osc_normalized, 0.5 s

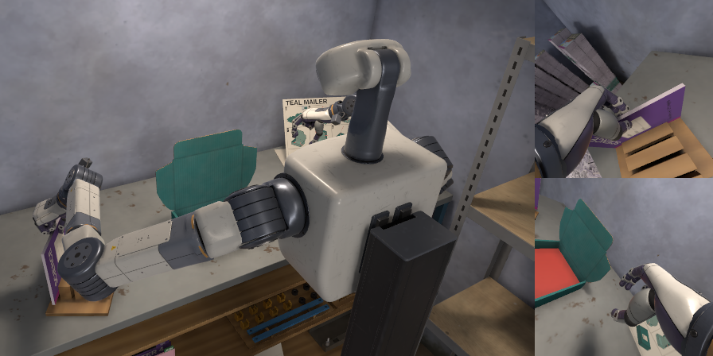R 614 -314 1155, 23 13 -96, 84 48 27, 47, tips 15 16 125, 24 77 125, 7 78 126, -10 40 66, -21 39 59. L 637 486 1038, 15 -8 -98, -47 -88 0, 1, tips 15 -37 124, 25 -53 125, 7 -53 125, -10 -40 60, -21 -40 55. Base. Camera -527 625 1923, 69 -49 -54, -53 -84 8

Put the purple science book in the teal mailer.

[0.000, 0.000, 0.000, 0.000, 0.000, 0.000, 0.01, 0.000, 0.000, 0.000, 0.000, 0.000, 0.000, 0.000, 0.000, 0.000, 0.000, 0.000, 0.000, 0.000, 0.000, 0.000, -0.294, -0.207, 0.382, 0.016, -0.034, -0.140, 1.00, 0.000, 0.000, 0.000, 0.000, 0.000, 0.000, 0.000, 0.000, 0.000, -0.005, -0.010, -0.018, -0.003, -0.013, -0.024, 0.000, 0.000, 0.000]
